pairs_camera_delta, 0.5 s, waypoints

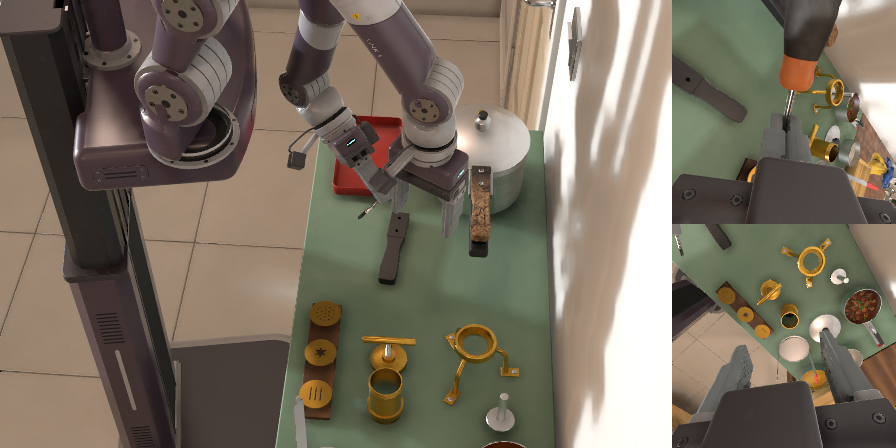R 120 -15 1520, 2 65 76, 83 42 -38, 69. L 78 -50 1831, 58 79 20, 17 13 -98, 5. Base. Camera 1534, -2 -65 -76

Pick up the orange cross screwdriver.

R: position x=+10 y=-82 z=+43 rotation rx=-0.1 ry=+0.0 rz=-0.1 grip=-3 | L: position x=+49 y=-47 z=-40 rotation rx=+13.4 ry=+40.1 rz=-14.0 grip=-5 | base forward=+1 left=+0 turn_left=+0.1
